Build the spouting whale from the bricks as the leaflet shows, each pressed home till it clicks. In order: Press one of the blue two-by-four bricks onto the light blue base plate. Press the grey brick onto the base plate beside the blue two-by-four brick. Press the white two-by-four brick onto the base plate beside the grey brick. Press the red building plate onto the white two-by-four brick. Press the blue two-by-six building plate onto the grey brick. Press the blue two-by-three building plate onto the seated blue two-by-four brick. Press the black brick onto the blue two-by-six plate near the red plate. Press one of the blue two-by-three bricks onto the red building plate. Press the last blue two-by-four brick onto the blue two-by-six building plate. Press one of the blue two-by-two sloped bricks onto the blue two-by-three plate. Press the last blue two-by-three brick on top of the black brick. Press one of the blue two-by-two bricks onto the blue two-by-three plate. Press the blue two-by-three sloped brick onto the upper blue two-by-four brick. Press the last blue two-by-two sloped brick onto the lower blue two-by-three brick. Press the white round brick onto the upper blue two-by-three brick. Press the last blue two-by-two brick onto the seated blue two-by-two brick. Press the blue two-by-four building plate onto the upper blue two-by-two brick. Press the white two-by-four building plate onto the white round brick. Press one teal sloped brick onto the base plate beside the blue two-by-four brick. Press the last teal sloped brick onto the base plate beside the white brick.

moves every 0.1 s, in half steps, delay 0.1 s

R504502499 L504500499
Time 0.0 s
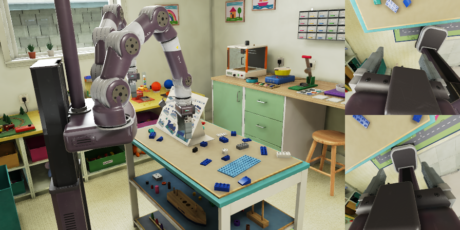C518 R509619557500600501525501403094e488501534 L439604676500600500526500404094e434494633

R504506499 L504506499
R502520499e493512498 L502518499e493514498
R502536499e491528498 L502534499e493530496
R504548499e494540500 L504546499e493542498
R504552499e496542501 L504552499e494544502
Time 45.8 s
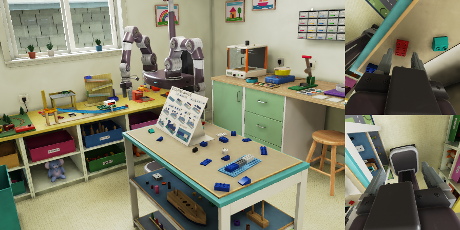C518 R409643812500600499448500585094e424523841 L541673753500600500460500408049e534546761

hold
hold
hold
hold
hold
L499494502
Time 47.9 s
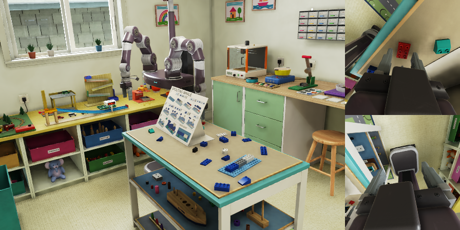C518 R409643812500600499448500585094e424524840 L543676753500600500460500408049e536549761

L499514502
hold
hold
L501498502500500500460
L501500502500500500460
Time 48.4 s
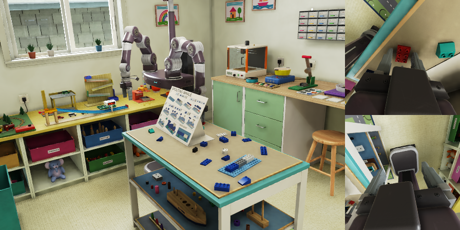C518 R409643812500600499448500585094e424524840 L542678753500600500460500408049e536551760

L501498502500500500460
hold
L498496501
L498482501
Re502500499 L498462501500502500500e504464491
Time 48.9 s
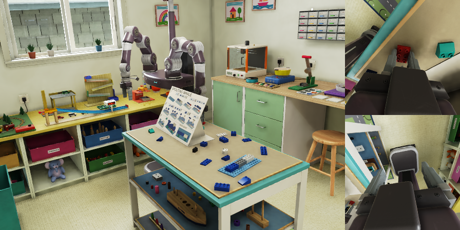C518 R409643812500600499448500585094e424524840 L543677753500600500460500408030e536550760

Re501500502 L496432499500506500500e502434491
L493414498500508500500
L494424500500508500500
L496444499502506499500
L497454497502506499500
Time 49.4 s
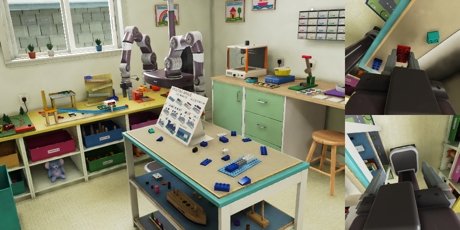C518 R409643812500600499448500585094e424524841 L541659752500600499455500411030e533533762

L497456497500506500500
L494452500501506502500
L491430498501508502500
L491406496500512500500
L490394494500514500500
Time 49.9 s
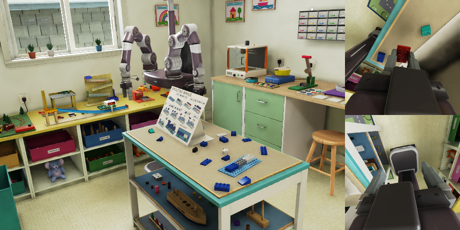C518 R410643812500600499448500585094e424524841 L540642751500600500448500415030e525519770

L490392494500514500500
L490392494502514499500
L490394494502514501500
L490394492501512502500
L490400492501512502500
